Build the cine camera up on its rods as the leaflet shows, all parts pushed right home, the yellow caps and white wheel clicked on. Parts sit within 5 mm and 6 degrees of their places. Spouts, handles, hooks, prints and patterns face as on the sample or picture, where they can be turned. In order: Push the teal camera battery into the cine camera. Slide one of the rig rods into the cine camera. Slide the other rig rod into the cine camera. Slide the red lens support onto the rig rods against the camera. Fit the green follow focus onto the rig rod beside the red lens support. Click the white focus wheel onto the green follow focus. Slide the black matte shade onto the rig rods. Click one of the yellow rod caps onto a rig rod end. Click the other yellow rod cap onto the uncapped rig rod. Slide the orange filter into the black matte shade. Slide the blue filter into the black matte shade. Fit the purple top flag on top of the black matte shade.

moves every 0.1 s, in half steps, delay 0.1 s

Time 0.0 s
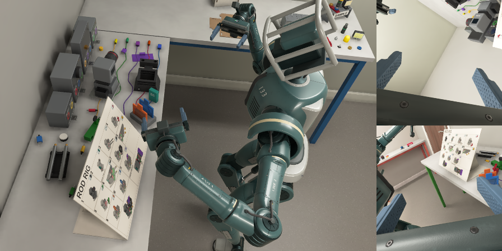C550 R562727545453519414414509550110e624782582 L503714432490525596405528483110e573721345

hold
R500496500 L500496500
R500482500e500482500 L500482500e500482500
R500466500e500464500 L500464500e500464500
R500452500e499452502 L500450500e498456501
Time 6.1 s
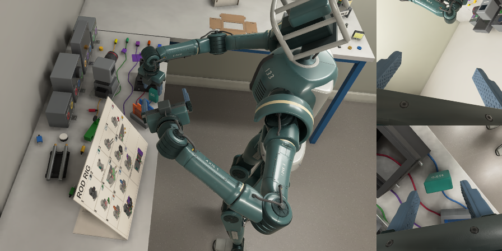C550 R493789531508599513586500450063e557733554 L503692432490525596405527483110e573700345

R503532503
R502516501
R501506502
hold
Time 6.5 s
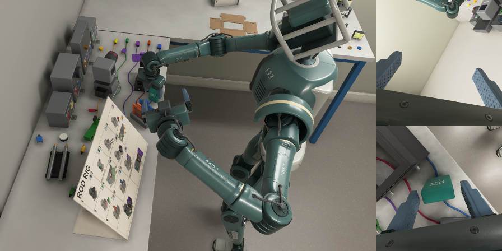C550 R493795532508599513586500450063e558736553 L503692432490525596405527483110e573700345

hold
R500500500500500500467
hold
hold
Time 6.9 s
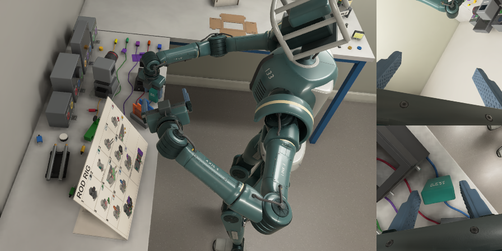C550 R493795532508599513586500450056e558736554 L503692432490525596405527483110e573700345

hold
hold
hold
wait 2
R502494499
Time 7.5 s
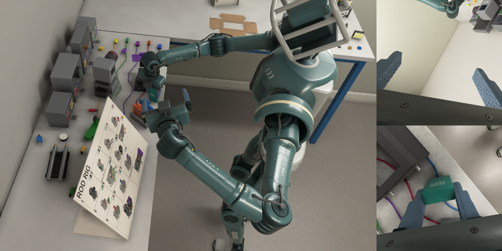C550 R493795532508599513586500450042e558736554 L503692432490525596405527483110e573700345

R504488501500498500500
R517476508501494498500
R534466517505492495500
R556458530504492493500
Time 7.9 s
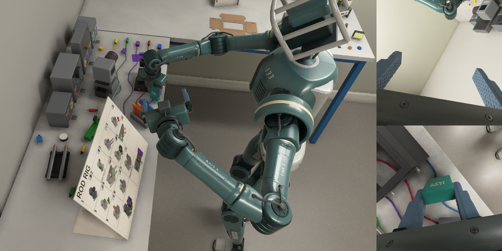C550 R497791534509599515588499453042e560736558 L503692432490525596405528483110e573700345

R572454542502496491500
R579450552498500494500
R579448559495506497500e555484591
R578448563492510500500e561460599
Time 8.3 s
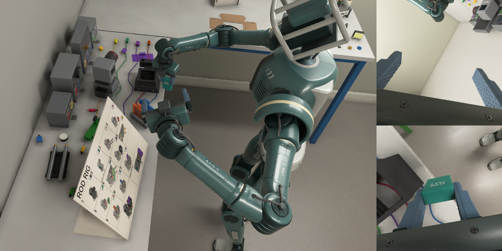C550 R510782542511598515589497454042e567736570 L503692432490525596405528483110e573700345

R576448564490514501500e567444597
R570452557490514501500e568454580
R559460548492512502500
R541472534494508502500
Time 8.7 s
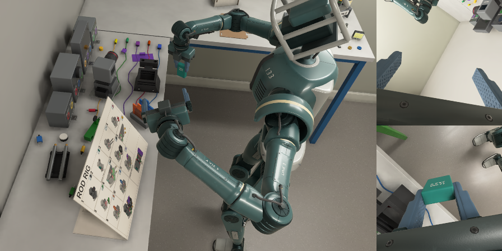C550 R525772554511599507584495447042e580727589 L504692432490525596405527483110e573699345

R525482522496506501500
R513492511
hold
hold
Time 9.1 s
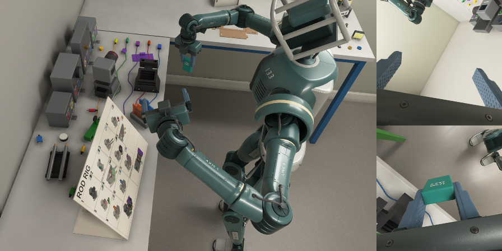C550 R530769558510599505582494444042e588725595 L503692432490525596405528483110e573699345

hold
B503501502
B510503510
B521507521
R496500499 B533511532
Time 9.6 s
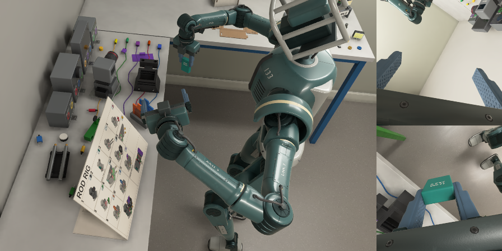C550 R526768557510599505583494445042e585725594 L502692430488525596406527481110e573699345

B544514541
B552517549
B558520556
B562522560
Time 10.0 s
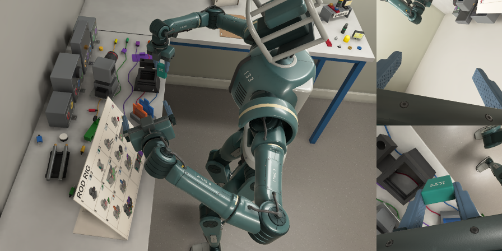C550 R496768543509599506590494456042e554725588 L488692414476526594409527469110e570699339

B564523562
B564522562
B561521560
B556520555
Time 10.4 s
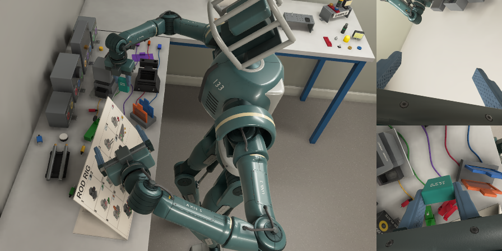C550 R457769516508599508596494473042e506725571 L472693387460525588416528453110e566699329

B550518549
B543515541
B533510532
B522506521
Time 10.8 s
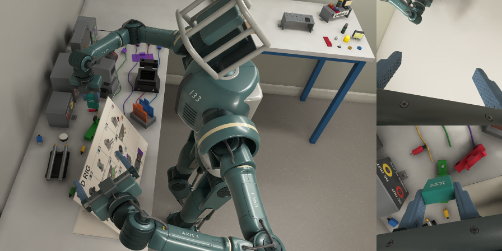C550 R431769491507599509599494486042e470725551 L464693365448525582423528442110e565699320

B510503510
hold
hold
hold
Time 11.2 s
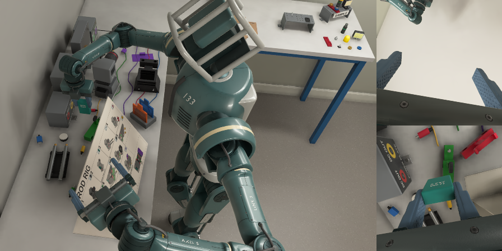C550 R427768486507599509599494489042e461725545 L463692361446525580425528440110e565699317

hold
hold
hold
hold
E495500
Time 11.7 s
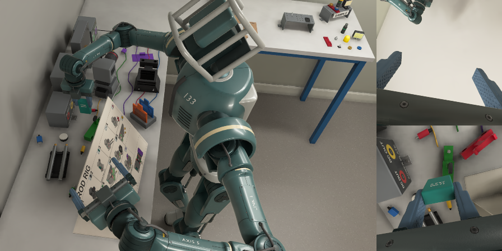C550 R427768486507599509599494489042e461725545 L463692362446525580425527440110e565699318

E474500
E442500
E408501
E386501
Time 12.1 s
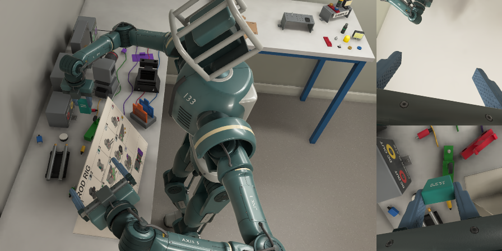C550 R427768486507599509599494489042e461725545 L463692362446525580425527440110e565699318

E381501
E396501
E428500
hold
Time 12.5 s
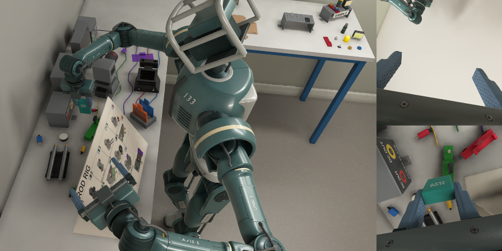C550 R427768486507599509599494489042e461725545 L463692362446525580425527440110e565699318

hold
hold
hold
hold
hold
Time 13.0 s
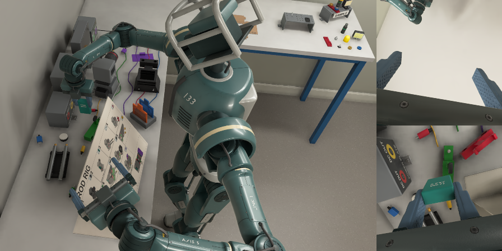C550 R427768486507599509599494489042e461725545 L463692362446525580425527440110e565699318

R501504511
R504508525501502502500
R508514550501504502500
R511518569503506501500
R512526588504506503500
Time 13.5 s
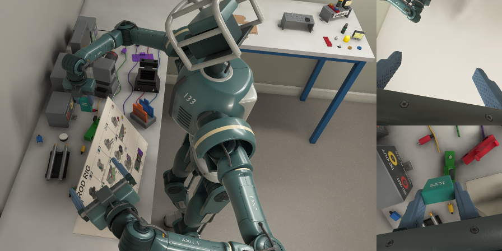C550 R428770491506599509599495488042e464725549 L463692361446525580425528440110e565699318

R515530598504506503500
R516530604504508503500
R516528604505508502500
R515526594506506503500
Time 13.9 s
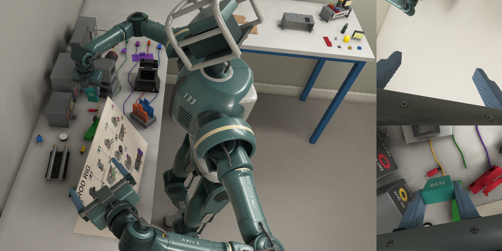C550 R431776511505599511598497483042e476722563 L463692362446525580425528440110e565699318

R512524579504506503500
R507518557
R505510536503504501500
R504504516
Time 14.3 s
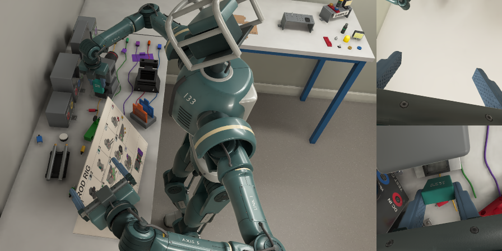C550 R434781528504599514598499478042e487717572 L463692362446525580425527440110e565699318

hold
hold
hold
R499504507
R500510513
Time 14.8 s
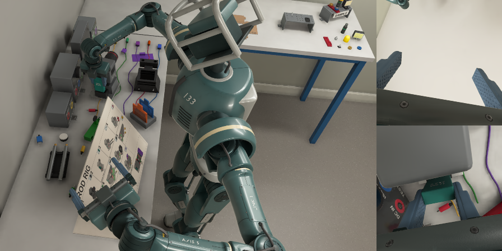C550 R434781530504599515597499478042e487717572 L463692362446525580425527440110e565699318

R504518516
R505522513
R502522508
R499518503
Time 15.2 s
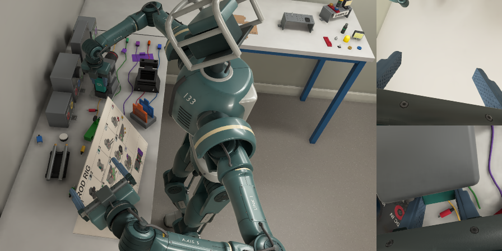C550 R435785533504599515597499478042e489717573 L463692362446525580425527440110e565699318

R500514500
R500512500
hold
hold
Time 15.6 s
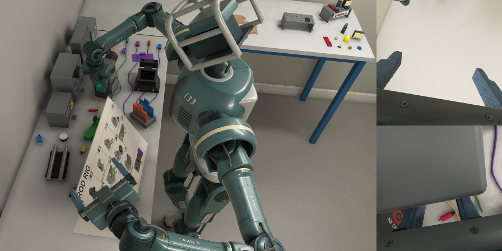C550 R435787533504599515597499478042e488718573 L463692361446525580425527440110e565699318

hold
R500514500
R500522500
R500530500
R500532500
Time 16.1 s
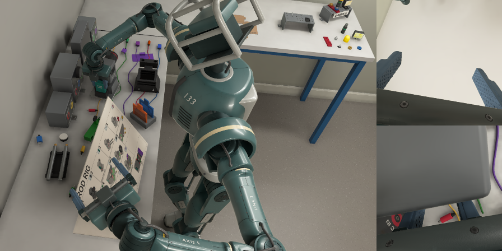C550 R435789533504599515597499478042e488718572 L463692361446525580425527440110e565699318

R500528500
R500520500
hold
hold
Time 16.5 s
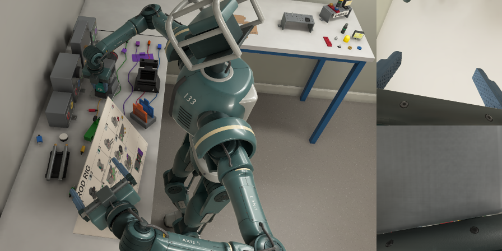C550 R435792533504599515597499478042e488719572 L463692361446525580425527440110e565699318

hold
R500506500
R500500500500500500513
R500498500
hold
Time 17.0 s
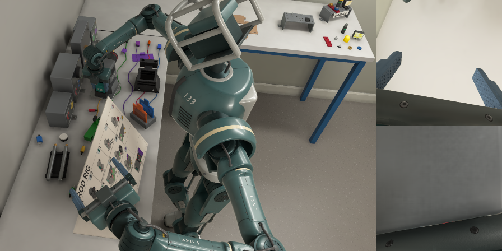C550 R435792533504599515597499478050e488719572 L463693362446525580425528440110e565700318

hold
hold
hold
R499492498
R498480496
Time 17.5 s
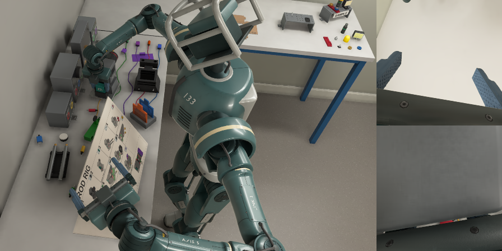C550 R435792533504599515597499478055e488719572 L463692362446525580425527440110e565699318

R497464486498498501500
R495452473494498501540
R490442451489496501540
R486438426485492501540
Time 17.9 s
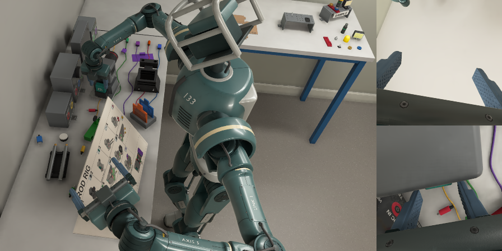C550 R433782527503599511598499479064e487718572 L463692362446525580425527440110e565699318

R481438399480490501533e456506471
R476440384476488501500
R475444378473488500500
R475450378473488500500
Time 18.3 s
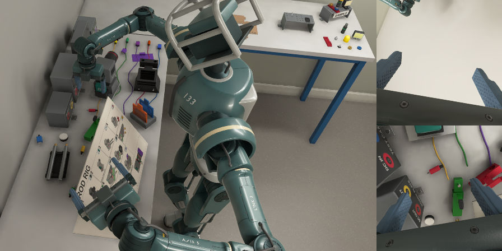C550 R429771508502600497599498486096e479719567 L463692361446525580425527440110e565700318

R473466379473488500500
R469488381473488500500
R467516384474490502500
R464538388475492504500
